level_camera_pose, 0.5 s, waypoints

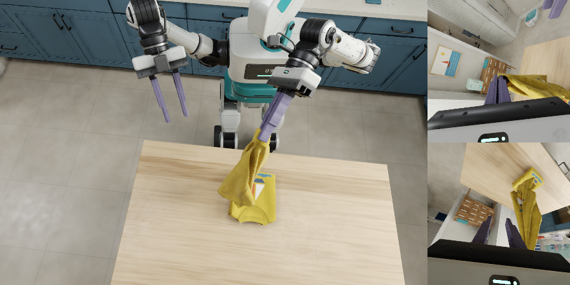R -102 647 365, 23 72 -65, 94 3 35, 40. L 115 580 269, -45 46 -76, -30 73 62, 2. Base. Camera 1155, 0 92 40, 100 0 0
R474662341523572435594503535040 L529645317455546424470573562002 B500500500

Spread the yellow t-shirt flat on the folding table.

L529645317455546424470573562000
